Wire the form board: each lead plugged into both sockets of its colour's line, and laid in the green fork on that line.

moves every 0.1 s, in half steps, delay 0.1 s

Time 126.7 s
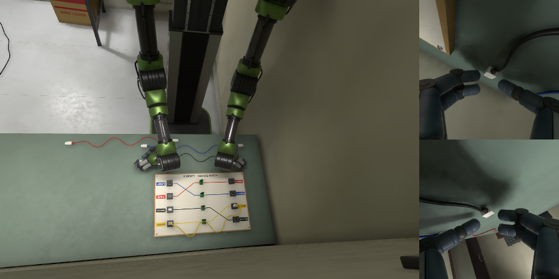C563 R472787352427569503467468411025t500478630i512521631m488520630e484701405 L597788363572568513456531584024t500521630i512480631m488480631e576701414

R500508502 L500508502
R501506504
L501502504
hold
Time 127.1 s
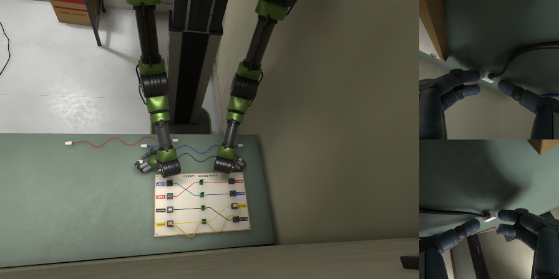C563 R472789352426567507467472410025t500478630i512521631m488520630e486699401 L597789363573567516455528585024t500521629i512480631m488480631e576700411

hold
hold
Rt500505500i500495499m500496500 Lt500496501i500505500m500505500
hold
Rt500505500i500495500m500496501 Lt500495500i500505500m500505500
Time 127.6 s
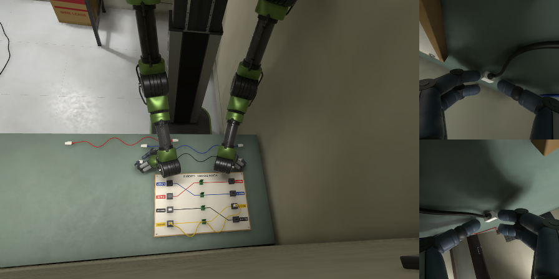C563 R472789352426567507467472410020t500481629i512518631m488518630e486699401 L597789364572567516455528585019t500518629i512482631m488482631e576699411

Rt500505500i500495500m500496500 L500500502t500495500i500505500m500505500
Rt500505500i500495500m500495500 Lt500495500i500505500m500505500
Rt500505500i500495500m500495500 Lt500497500i500505500m500505500
Rt500499500i500500499m500495500 Lt500501500i500500499m500505500
